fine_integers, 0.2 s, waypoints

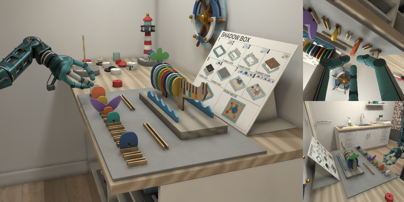R 210 457 88, 56 60 -57, -73 69 0, 21, tips 0 -19 152, 16 9 152, -16 9 152. Base. Camera 970 -478 406, -44 84 -32, 89 47 0
20990,45701,8758,-8740,20374,4618,2086,0,-1907,15212,1575,910,15201,-1639,947,15207,0,0,0

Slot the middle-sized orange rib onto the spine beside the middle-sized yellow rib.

21218,45952,7946,-8776,20368,4548,2008,0,-1798,15209,1477,906,15211,-1640,920,15211,1,0,0
